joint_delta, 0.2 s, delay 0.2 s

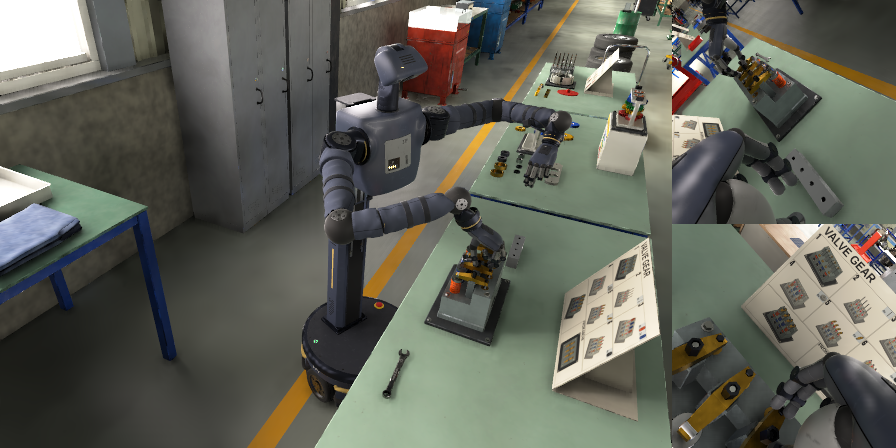R joints 72 39 -67 103 66 -69 20, 566 -89 1029, 0 0 -100, 76 65 0, 26, tips 10 26 124, 24 67 125, 6 66 125, -10 40 66, -22 39 59. L joints 83 85 -72 104 124 -81 -59, 420 370 1088, 0 0 -100, -21 98 0, 23, tips 15 -27 124, 24 -66 125, 6 -66 125, -9 -40 66, -21 -39 59. Torso joints 727. Base. Camera 1141 -1125 1823, -65 55 -53, 63 78 3

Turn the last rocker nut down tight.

R502481496499488494517500t507500500i500500500m500500500r500500500l500500500 L500499500499500500499499t500500500i500499500m500499500r500500500l500500500 B500500500
